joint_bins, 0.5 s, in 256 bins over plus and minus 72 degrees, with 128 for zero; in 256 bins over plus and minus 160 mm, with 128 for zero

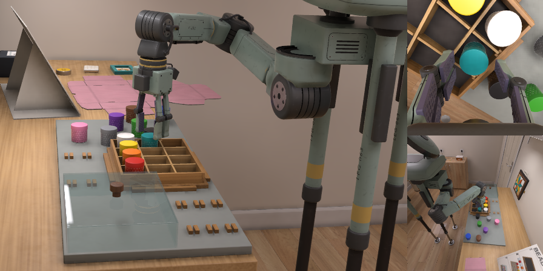R joints 83 102 -71 129 -69 97 -170, 562 -96 89, 0 0 -100, 63 -78 0, 56. Torso joints 578. Base. Camera 816 1448 576, -23 -92 -30, -97 22 6

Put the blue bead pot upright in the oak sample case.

153 127 131 120 129 134 128 120 127 128 128 128
